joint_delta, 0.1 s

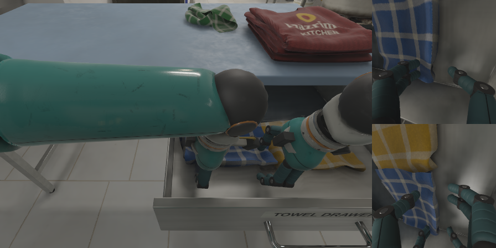R joints 65 54 -99 104 43 -42 -91, 415 -177 695, 29 17 -94, -96 5 -28, 51, tips 0 -35 146, 12 33 147, -12 33 147. L joints 57 11 -75 78 33 -83 79, 417 -31 694, 29 10 -95, -96 5 -29, 51, tips 0 35 145, 12 -34 146, -12 -33 147. Torso joints 488. Base. Head 0 46. Camera 189 0 1047, 70 0 -72, 0 -100 0

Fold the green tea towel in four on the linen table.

R520512495521535489489501t500500500i500501500m500501500 L504509516524520478499501t500500500i500499500m500499500 E500499
